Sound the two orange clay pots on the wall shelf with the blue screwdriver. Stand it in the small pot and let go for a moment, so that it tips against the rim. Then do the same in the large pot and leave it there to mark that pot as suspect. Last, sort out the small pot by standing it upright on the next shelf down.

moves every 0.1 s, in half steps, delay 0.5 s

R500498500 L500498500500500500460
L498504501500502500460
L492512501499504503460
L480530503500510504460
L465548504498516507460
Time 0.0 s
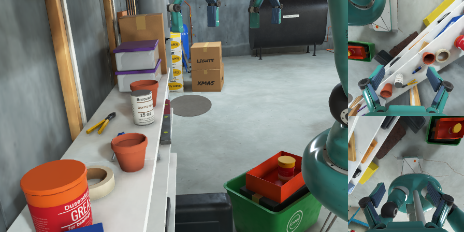C520 R566523494500600500572500569096e636480499 L514515430500600500428500431096e575478398

L453566507497522510469
L445578507498526511500
L441582509498528511500
L439580508497528510500
L436578507496528508500
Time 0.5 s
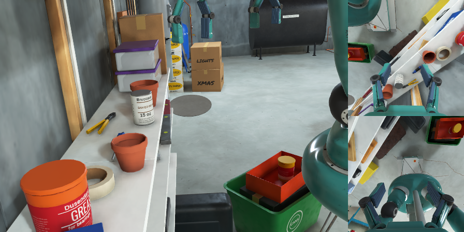C520 R566523494500600500572500569096e636480499 L510520431498600500424498435066e574478398

L432578506496526508500
L429576505496526506500
L427572506497528503500
L422566508497528499500
L418560509499528496500
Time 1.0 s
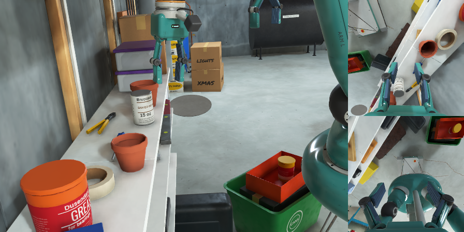C520 R566523494500600500572500569096e636480499 L495542432489599498411490455042e568480402

L421554510500528494500
L429546509500526494500
L445532507500520496500
L465520504499512498500
L482508502499506498500
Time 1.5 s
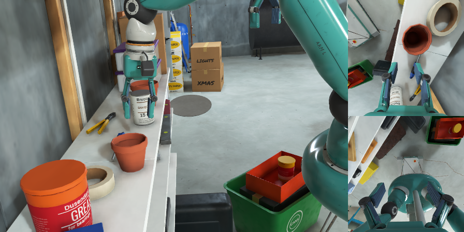C520 R566523494500600500572500569096e636480499 L475562434488599498403488479042e550487409

hold
hold
hold
hold
hold
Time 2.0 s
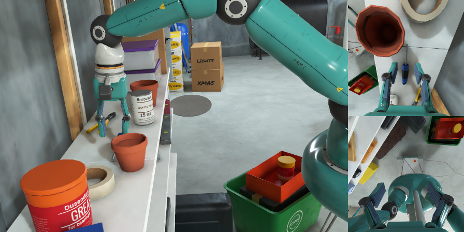C520 R566523494500600500572500569096e636480499 L461572436493600500400493497042e533501415

hold
L500494500
hold
hold
hold
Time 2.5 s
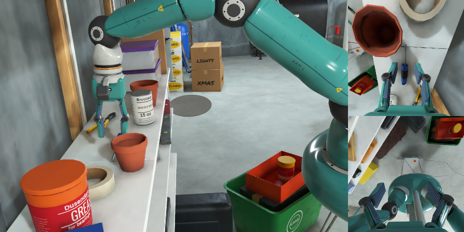C520 R566523494500600500572500569096e636480499 L460572436493600500400493498042e532502416

L501504497
L502510499
L502520499
L502528499
L501532497501500502500
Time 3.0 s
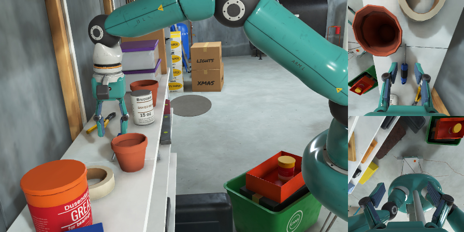C520 R566523494500600500572500569096e636480499 L460571436493600500400493498042e532502416

L501532497
L501528497
L500522500
L500514500
L500506500
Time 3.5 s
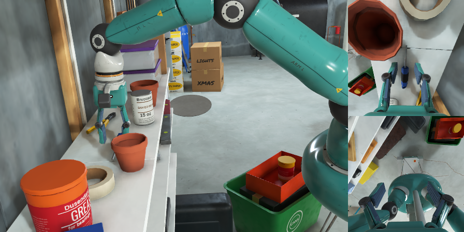C520 R566523494500600500572500569096e636480499 L460577436493600500400493498042e532503416

hold
L500498500
L500498500500500500460
L500498500500500500460
L502498499500500500460
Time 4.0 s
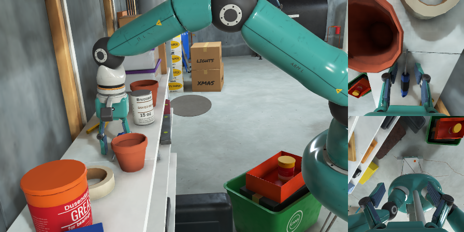C520 R566523494500600500572500569096e636480499 L460583436493600500400493498042e530504415

L502498499500500500462
hold
hold
hold
hold
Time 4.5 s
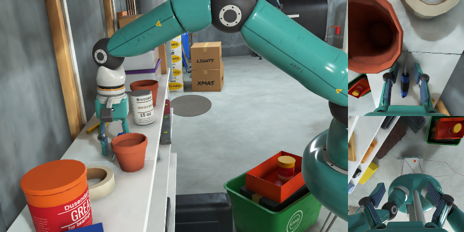C520 R566523494500600500572500569096e636480499 L460584436493600500400493498033e530505415

hold
hold
L499490498
L499482498498500501500
L495466493491502503500
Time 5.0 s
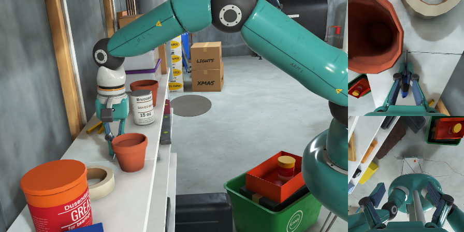C520 R566523494500600500572500569096e636480499 L460584436493600500400493498004e530505415

L491454488484504504500
L487444483476506505500
L488442479470508505500
L495442476464510507500
L505444475463510509500
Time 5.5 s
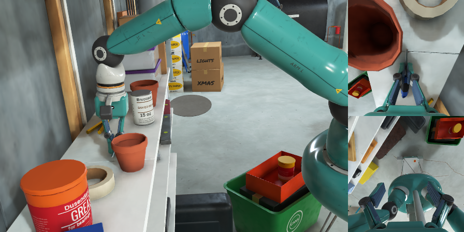C520 R566523494500600500572500569096e636480499 L460582435493600499400492498004e531504415

L514444475463510509500
L518444474464510507500
L521446475464510507500
L523448475464510507500
L523448475464510507500
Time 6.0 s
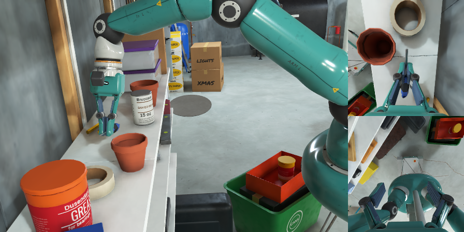C520 R566523494500600500572500569096e636480499 L458567430487595473401488508004e532503420

L523446475462510508500
L521448475462510508500
L521450477464510507500
L520458478464510507500
L516468479464510507500
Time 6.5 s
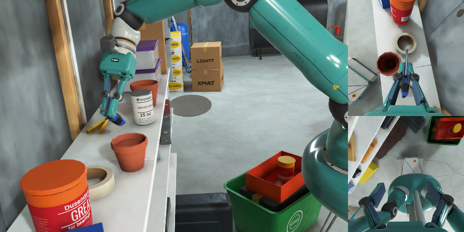C520 R566523494500600500572500569096e636480499 L463554423477580445403487522004e538496421

L511482483463510505500
L508492486463510505500
L507498489467510504500
L507498491472508504500
L506498493480504503500
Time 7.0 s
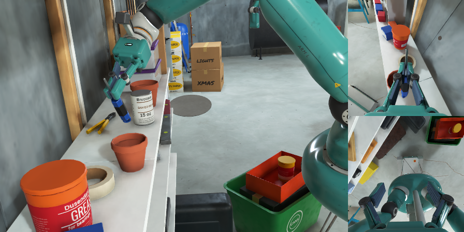C520 R566523494500600500572500569096e636480499 L468542417466555424407490535004e544491421

L502498495488502502500
L501498497
hold
L502498499500500500500
hold
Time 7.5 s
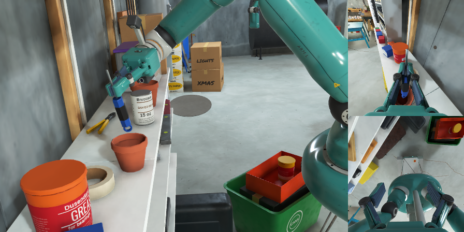C520 R566523494500600500572500569096e636480499 L470540414457529415411499545004e544491421

hold
L502504499
L502514499
L501532497
L501548497
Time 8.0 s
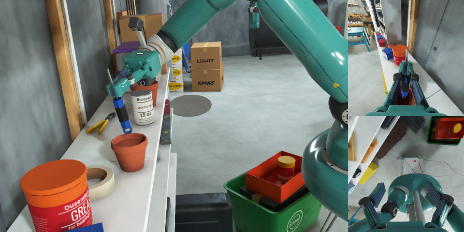C520 R566523494500600500572500569096e636480499 L470540414456526414411500545004e544491422

L502554499501500497500
L502554499
L502544499502500499500
L502530499
L500516500
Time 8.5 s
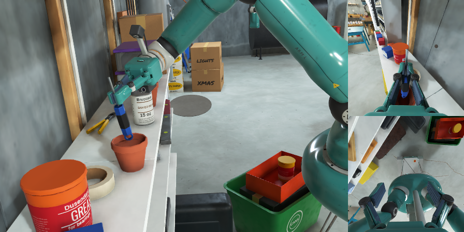C520 R566523494500600500572500569096e636480499 L470546414456526414411500545004e542493422

L500508500500500500536
hold
hold
hold
hold
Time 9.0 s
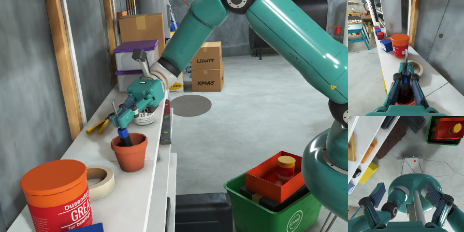C520 R566523494500600500572500569096e636480499 L471558414456527414411500545004e538497425

hold
hold
hold
L502500495503500501500
L505502490508498504500
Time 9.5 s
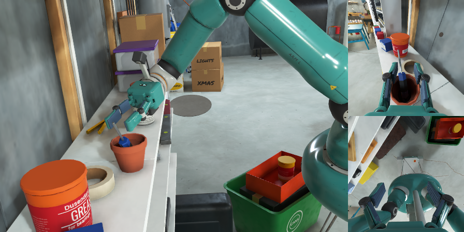C520 R566523494500600500572500569096e636480499 L470559414456527414411500545042e537498425

L506506481514496508500
L505510475516494509500
L503514473519494510500
L498512473517496511460
L497508480511496507460
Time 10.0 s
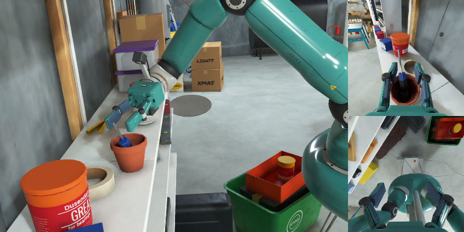C520 R566523494500600500572500569096e636480499 L471559413456528414411499545042e537498425

L495504487508498504460
hold
hold
hold
hold
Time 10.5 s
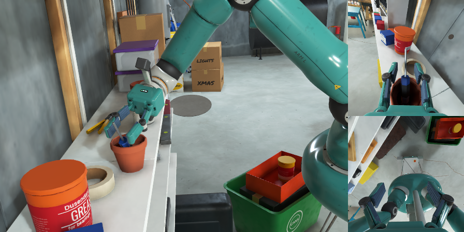C520 R566523494500600500572500569096e636480499 L471562408457536417410486541041e539495420

hold
hold
L501490497
L499480498
L496458501496506501500
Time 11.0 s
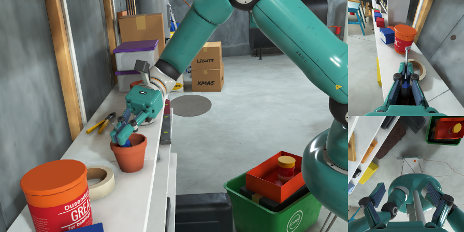C520 R566523494500600500572500569096e636480499 L471563406457538418410483539003e539495419

L494436507492510501500
L492416514487516500500
L489406521485522499500
L489412538485528501500
L489428555486530503500
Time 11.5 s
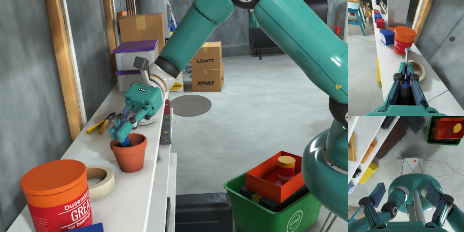C520 R566523494500600500572500569096e636480499 L470560406457537418410483540003e540495418

L490450576491532503500
L490468593493534505500
L491480603495536504500
L493486609495536504500
L493488609497536503500
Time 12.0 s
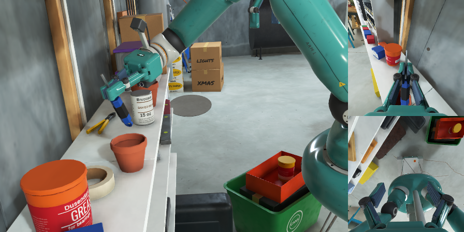C520 R566523494500600500572500569096e636480499 L467539413441528424419489558003e548488416

L493488609497536503500
L493486609498538505500
L496486610498538505500
L496488610497538503500
L494486611497536503500
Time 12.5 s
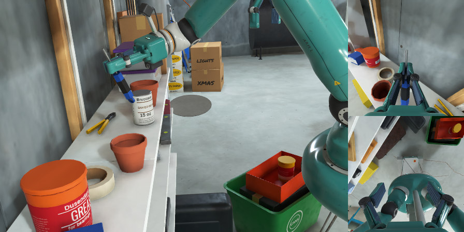C520 R566523494500600500572500569096e636480499 L465532439419521445442491581003e551486421

L493486609497536503500
L495488608497538503500
L498492610498538505500
L500498609498534505500
L504508607496532508500
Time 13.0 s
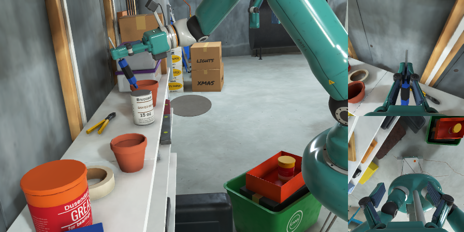C520 R566523494500600500572500569096e636480499 L463530469405517474473492596003e551487428

L507516606496530508500
L509522605496530508500
L508524604498528507500
L509522595498526507500
L509518582498522507500
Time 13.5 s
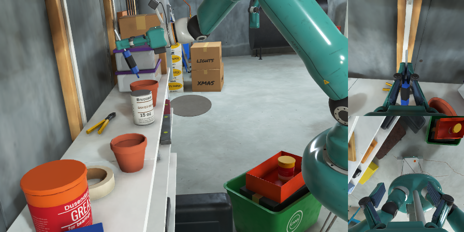C520 R566523494500600500572500569096e636480499 L461528499401513505505495600003e550490437

L506512556500516504500
L503506531501510504500
L500500513
hold
hold
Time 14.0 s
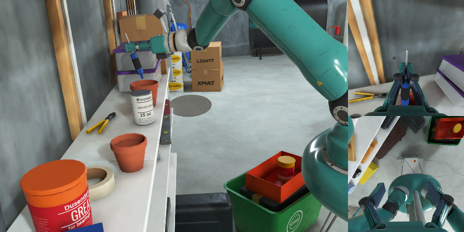C520 R566523494500600500572500569096e636480499 L463535526405507530530499596003e546497450

hold
hold
hold
L501496497
hold
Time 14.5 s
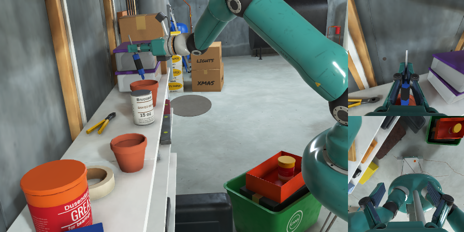C520 R566523494500600500572500569096e636480499 L464536533407505536536499593003e545501454

L501496497
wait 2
L501504497
L501514497
L502528499497500499500
L503540501
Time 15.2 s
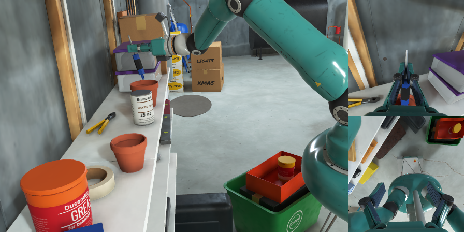C520 R566523494500600500572500569096e636480499 L464536533407505535535499594003e545501454

L503552501
L502560499499502498500
L502556499
L502548499
L502536499
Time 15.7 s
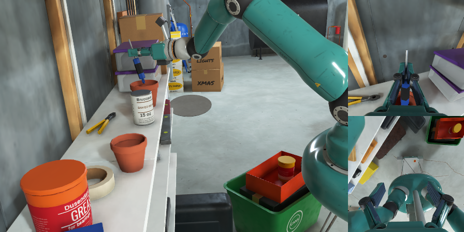C520 R566523494500600500572500569096e636480499 L464541533407505535535500594003e544502454

L502522499
L502512499
L502506499500500500536
hold
hold
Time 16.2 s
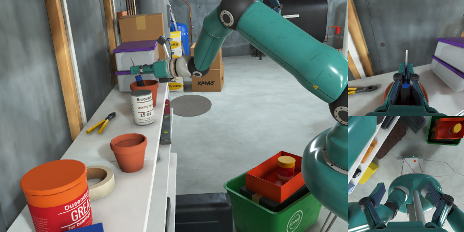C520 R566523494500600500572500569096e636480499 L464556533407506536536500593003e541508458

L499498498
hold
hold
hold
hold
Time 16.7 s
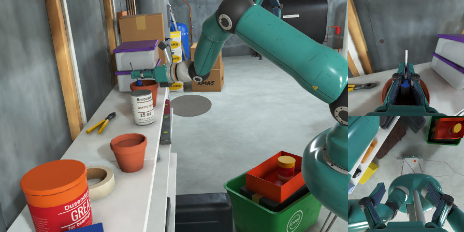C520 R566523494500600500572500569096e636480499 L464559533407506536536500593011e540510459

hold
hold
L503498501
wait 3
L506494493
L510490486499498498540
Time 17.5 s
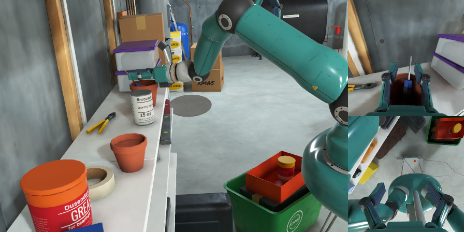C520 R566523494500600500572500569096e636480499 L464559533407506536536500593042e540510459

L509482467499492496540
L506474447495488493540
L502466425495482491540
L496462410496476489538
L499470400497472491500
L504482396498468490500
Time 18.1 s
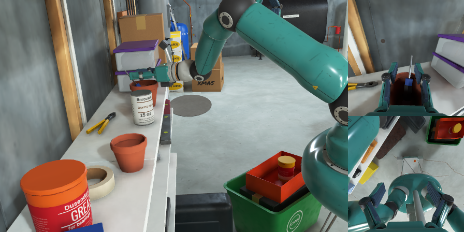C520 R566523494500600500572500569096e636480499 L465558531407507535535500594044e540509459

L511494391501464491500
L517502391504462494500
L521506390504462494500
L522508387506462493500
L522508387506462493500
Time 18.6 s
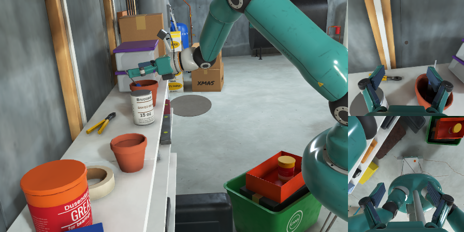C520 R566523494500600500572500569096e636480499 L466551509403516516516501599096e544498448

L522510387504460494500
L524512391504460494500
L522518394504462494500
L519530397502462495500
L516542400500460496500
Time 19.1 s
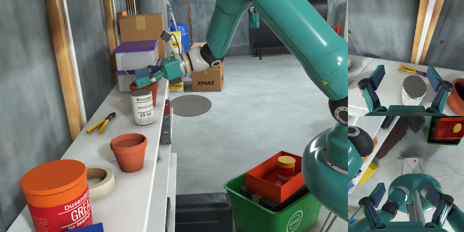C520 R566523494500600500572500569096e636480499 L471552480404523484483497599096e547492439

L517554406499460496500
L516562411497462497500
L513558420496466495500
L511550432497472497500
L510534452499480498500
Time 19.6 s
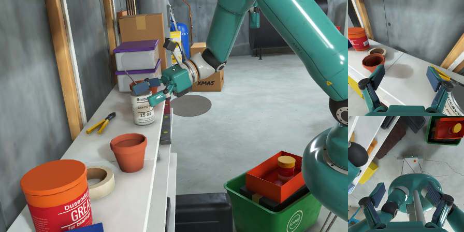C520 R566523494500600500572500569096e636480499 L477558452416528454451496587096e547490432

L507520472499488498500
L504506488499494498500
L500500496
hold
hold
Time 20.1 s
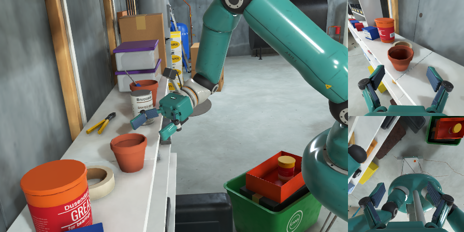C520 R566523494500600500572500569096e636480499 L481573431434529431427499569096e539497432

L496500495
L492502490
L484506480
L477508472
L471512468
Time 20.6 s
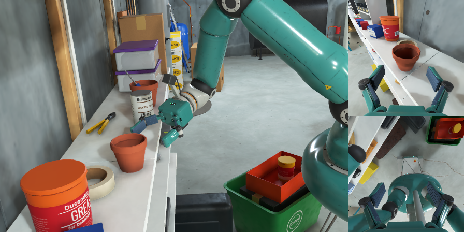C520 R566523494500600500572500569096e636480499 L482575428437530428425500566096e537499432

L470512466
L474510471
L480506475501500502460
L488504485501500502460
L495502491500500500460
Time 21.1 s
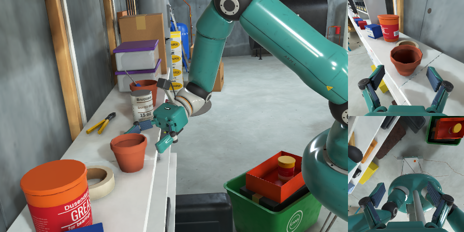C520 R566523494500600500572500569096e636480499 L477577423437530428425500566096e535500430

L497500497500500500460
L499498498500500500460
L502498499500500500490
L502498499500500500490
L500498500500500500490
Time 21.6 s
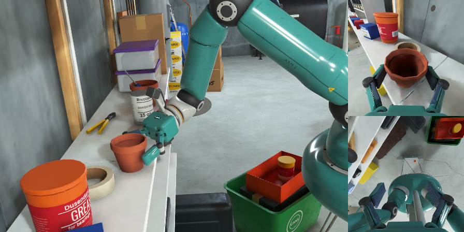C520 R566523494500600500572500569096e636480499 L472580417437529428424499566083e532503426

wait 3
L502494499
L508488504
L520478514499502503500
L535474525499506503500
L554474542499508503500
L568476552500508504500
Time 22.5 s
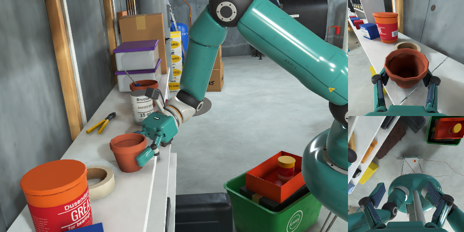C520 R566523494500600500572500569096e636480499 L472580417437529428424500566070e532503426

L573484560498510505500
L572494563498512505500
L565514566498514505500
L552534566498516505500
L538554567497516503500
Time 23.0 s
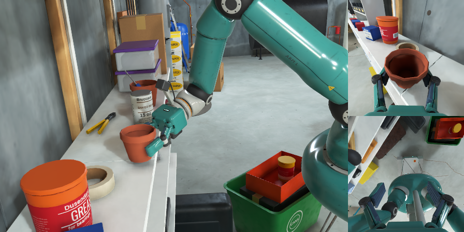C520 R566523494500600500572500569096e636480499 L479576422434528430427499568070e536499428

L526570565496516501500
L515578563497516499500
L505582560501516497500
L501582559503514497500
L498584558500514496500
